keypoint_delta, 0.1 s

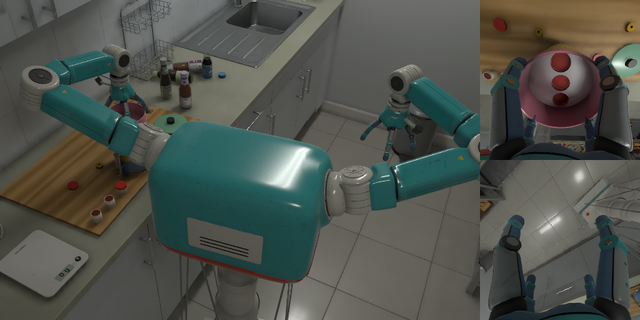R 459 867 1090, 1 100 0, -95 1 31, 126, tips 0 -73 123, 72 0 123, 0 72 123, -72 0 123. L -365 934 1300, 0 100 0, -35 0 94, 126, tips 0 71 123, 69 0 124, 0 -68 123, -70 0 123. Base. Camera 1167, 1 66 75, 100 -2 0

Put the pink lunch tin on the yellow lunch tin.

R500500500i500500500r500500500 L501518499502499487494500515t500481504i469499504m502532504r529499505 B500500500
